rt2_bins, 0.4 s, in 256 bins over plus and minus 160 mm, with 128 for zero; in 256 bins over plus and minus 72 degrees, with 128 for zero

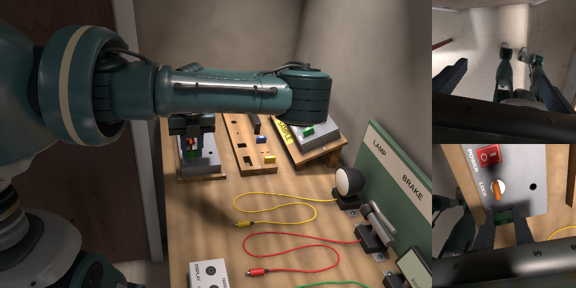R 290 -314 74, 0 0 -100, 29 -96 0, 28. L 293 196 299, 0 0 -100, 0 -100 0, 110. Base. Camera -404 -463 650, 78 10 -61, 14 -99 2

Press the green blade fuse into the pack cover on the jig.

0 128 127 126 128 128 128 253 128 128 128 128 128 128 0 128 128 128
